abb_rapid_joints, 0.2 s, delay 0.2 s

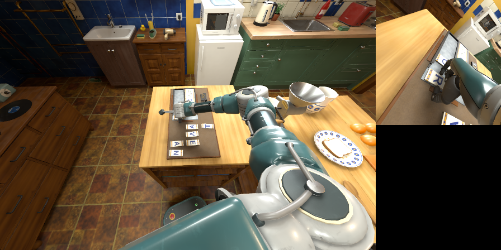R joints 68 37 -103 82 31 -56 93, 615 -171 11, 0 0 -100, 95 -32 0, 20, tips 16 23 106, 17 70 107, 7 45 62, -10 43 55, -22 42 51. Torso joints 834. Base. Head -22 56. Camera 119 -30 683, 52 -21 -83, -38 -93 0
MoveAbsJ [67.9,37.3,-103.4,82.5,31.2,-56.1,92.8], vmax, fine, tool0;
g_MoveTo 19.6;
Set_thumb [15.9,23.0,106.3];
Set_index [17.2,70.4,106.8];
Set_middle [6.7,44.9,62.2];
Set_ring [-9.9,43.0,55.5];
Set_little [-21.9,42.0,50.9];
Set_torso [833.8];
Set_base [0.0,0.0,0.0];
Set_head [-22.1,55.7];

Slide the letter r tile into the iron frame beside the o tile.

MoveAbsJ [66.7,37.7,-103.3,84.5,23.4,-58.0,97.6], vmax, fine, tool0;
g_MoveTo 27.4;
Set_thumb [14.8,17.7,106.3];
Set_index [16.2,75.5,106.9];
Set_ring [-9.9,43.2,55.2];
Set_little [-21.6,41.9,50.9];
Set_base [0.1,0.1,0.0];
